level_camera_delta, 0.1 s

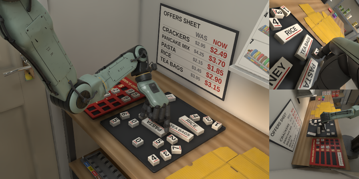R 95 733 934, -9 99 -11, 67 -2 -74, 78, tips 19 -10 148, 19 122 149, 8 53 89, -14 49 79. Camera 775, 1 53 85, 100 -2 0

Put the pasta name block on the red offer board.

R500514498500500500498t500503500i500497501m500500500r500500500
